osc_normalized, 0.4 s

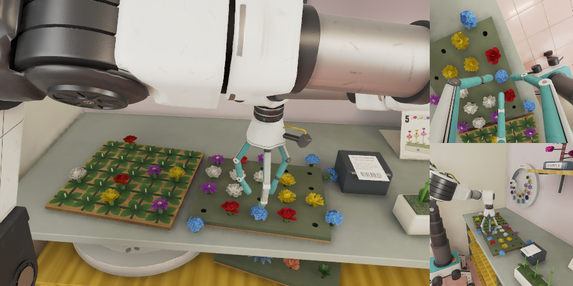R 373 -386 92, 0 0 -100, -56 83 0, 46, tips 0 -30 200, 26 15 200, -26 15 200. Base. Camera -250 -329 604, 85 7 -52, 9 -100 1

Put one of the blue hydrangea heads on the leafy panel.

[0.000, 0.000, -0.028, 0.000, 0.005, 0.048, 0.46, 0.000, 0.000, 0.000, 0.000, 0.000, 0.000, 0.000, 0.000, 0.000, 0.000, 0.000, 0.000]
